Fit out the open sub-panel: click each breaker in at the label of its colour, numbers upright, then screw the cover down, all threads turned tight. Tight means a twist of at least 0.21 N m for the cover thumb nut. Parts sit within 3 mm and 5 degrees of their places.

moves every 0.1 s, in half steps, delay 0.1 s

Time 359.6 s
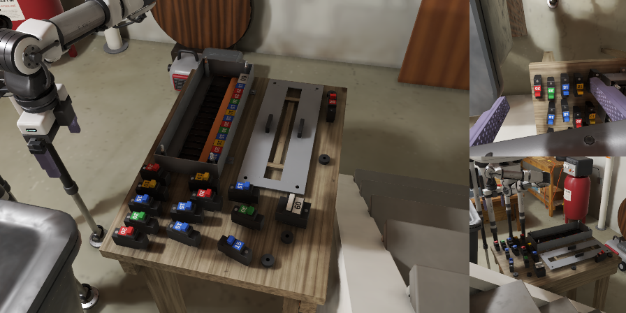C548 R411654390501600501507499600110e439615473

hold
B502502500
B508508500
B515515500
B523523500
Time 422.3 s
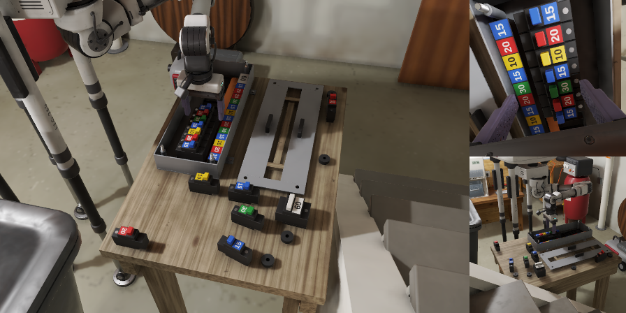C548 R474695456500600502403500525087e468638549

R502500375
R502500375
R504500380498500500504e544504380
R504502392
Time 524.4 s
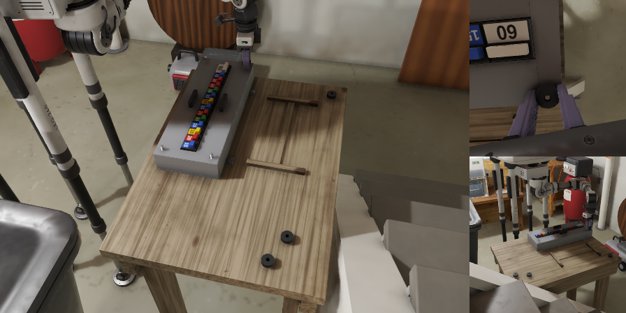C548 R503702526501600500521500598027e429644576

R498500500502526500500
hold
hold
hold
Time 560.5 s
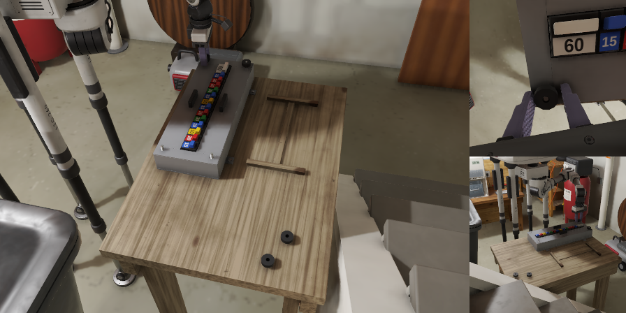C548 R470702533500600501500501400036e394632580

R500500500498380500500
R500500500500380500500
R500500500500380500500
R500500500500380500488
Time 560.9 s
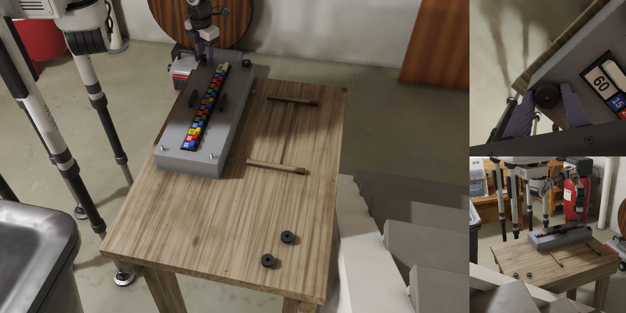C548 R470702533500600500585500447036e394627579

R500500500500380500500e500482496
R500500500500398500500
R500500500500480500500
R500500500500570500500
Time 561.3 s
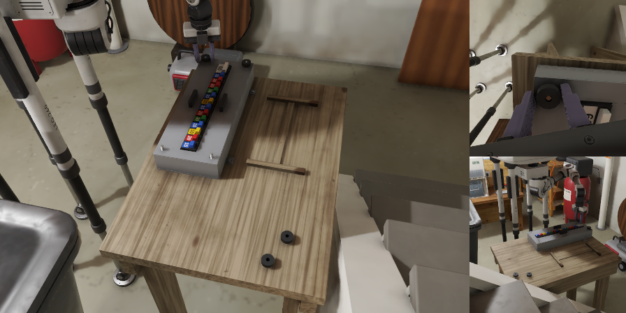C548 R470702533500600501600500508031e394624578

R498500500500612500500
R498500500502620500500
R498500498502622500495
R498500498500622500500
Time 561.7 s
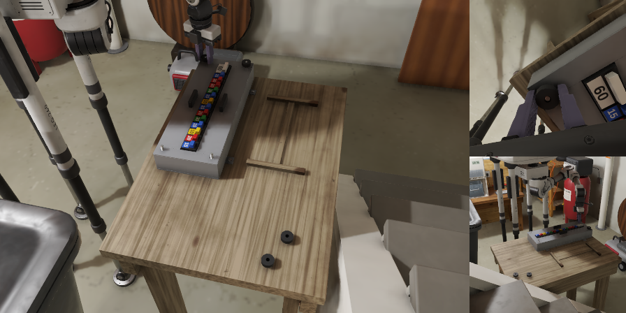C548 R470702534501600501567500426028e393628579

R500500498500620502500e501526506
R500500498502620502500
R500500498500622500500
R500500496500622500500
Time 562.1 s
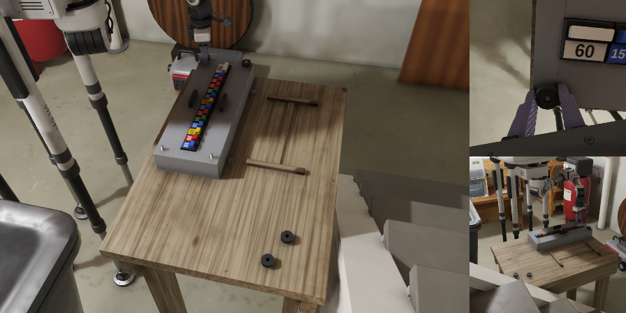C548 R470702534500600501484501401028e393633580

R500500496500620500500
R500500496500620500500
R500500496500620500500
R498500496500620500500
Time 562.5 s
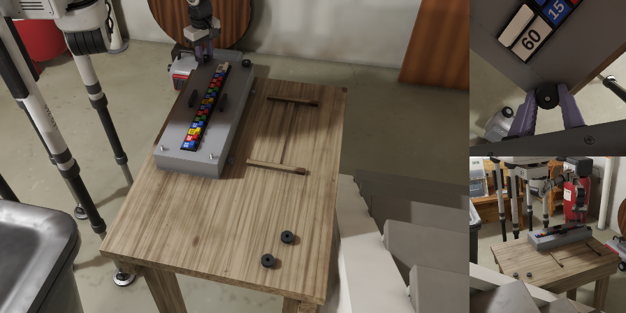C548 R470702534500600501413501451028e393636580

R499500494500620500500
R499500494500622500500
R499500494500622500500
R497500494500620502500e502518502
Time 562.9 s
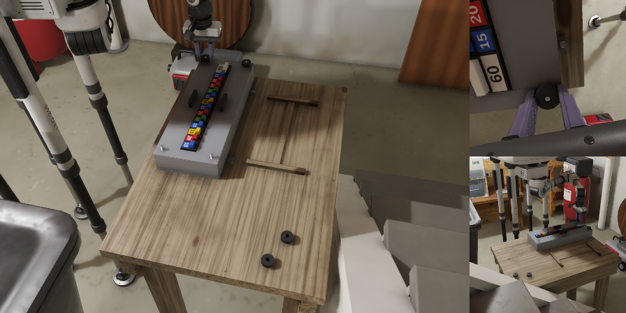C548 R470702534501600501407500538028e393638581

R497500494500620502500
R497500494500622502500
R496500496500622502500
R496500496500620502510
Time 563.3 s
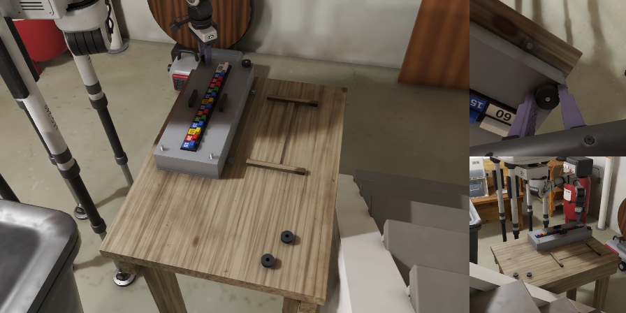C548 R470702534501600501462499592028e393641581

R496500496500620502508
R496500496500612502500
R498500498500570500500
R500500500500526500500
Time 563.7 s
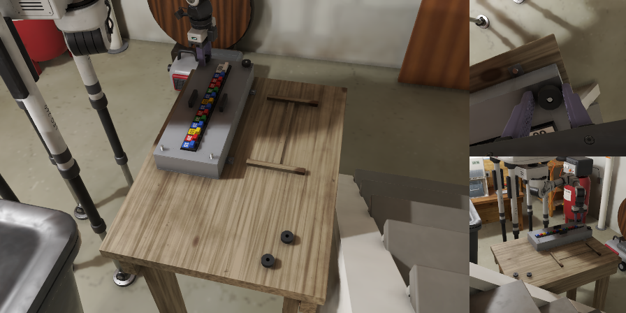C548 R470702533500600500542500591036e393643581

hold
hold
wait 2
R500500500500450500500
R500500500500400500500e500496500
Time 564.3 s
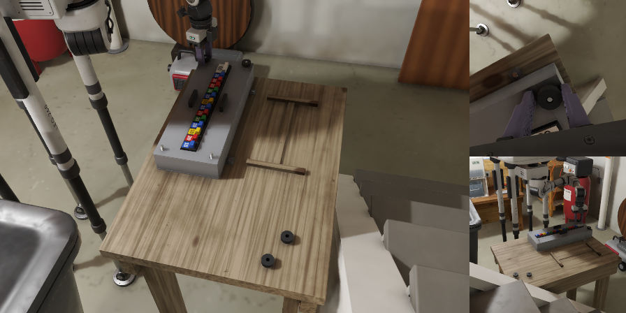C548 R470702533500600500547500589036e393643581

R500500500500382500500
R500502500500382500500
R500500500500380500500
R500500500498380500500
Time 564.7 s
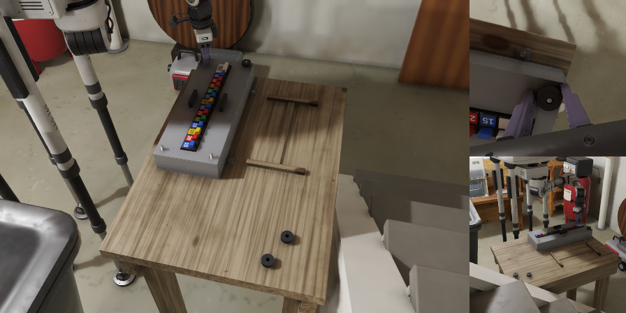C548 R470702533500600501468499595036e393641581

R500500500498380500500e498496500
R500500500500382500500
R500500500500382500500
R500500500498380500500
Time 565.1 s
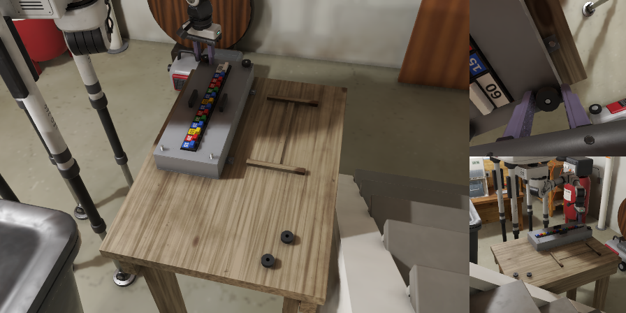C548 R470702533500600501406500534036e393639581

R500500500498380500500
R500500500500382500500
R500500500500382500500
R500500500500380500500e498492500
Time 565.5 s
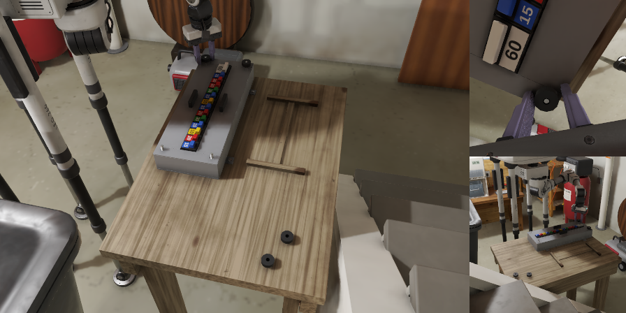C548 R470702533500600500415500448036e393636580

R500500500500380500500
R500500500500382500500
R500500500500382500500
R500500500498380500500
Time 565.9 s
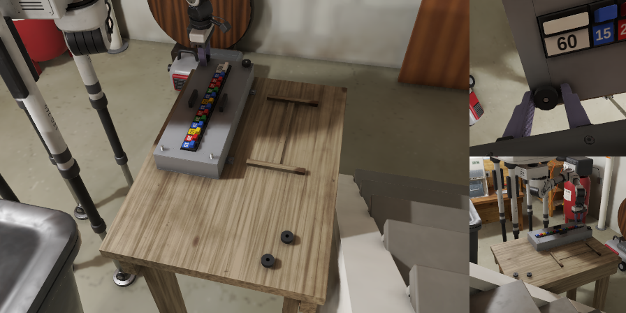C548 R470702533500600501487501401036e394633580

R500500500498380498500
R500500500500380500500e498486498
R500498500500382500500
R502500500500382500500
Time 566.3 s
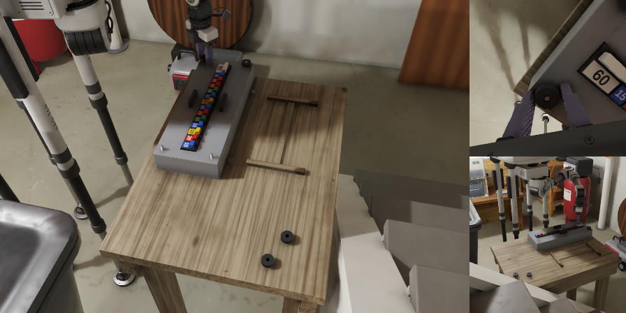C548 R470702533500600500577500436036e393628579

R500500500500380500500
R500500500500380500487e502482496
R500500500500382500500
R500500500498398500500
